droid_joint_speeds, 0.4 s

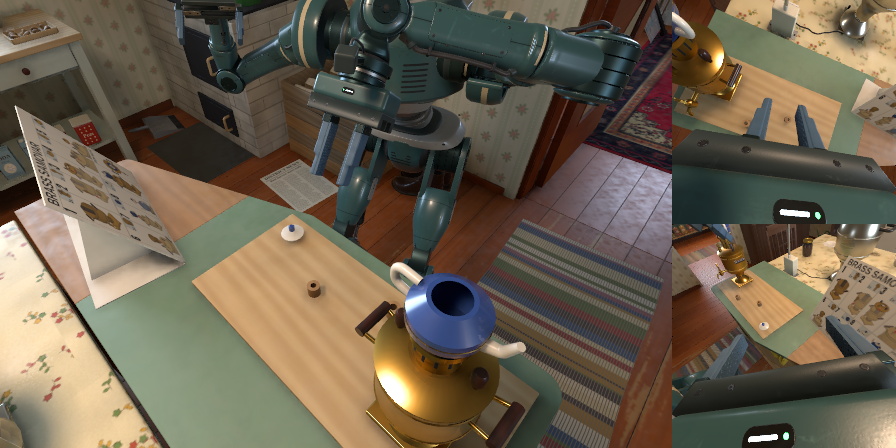R joints 10 58 64 133 -67 103 -3, 286 -346 362, 72 52 -46, 63 -77 13, 110. L joints 113 31 -86 95 -100 84 58, 555 97 335, 60 -7 -80, -12 -99 0, 34. Torso joints 317. Base. Camera 930 323 672, -60 -36 -71, -47 88 -4

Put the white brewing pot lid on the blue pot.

[0.00, -0.01, 0.00, 0.00, 0.00, 0.00, 0.00, 0.00, -0.23, -0.12, -0.03, 0.39, -0.12, -0.29, 0.01, 0.69, 0.001, 0.000, 0.000, 0.000]
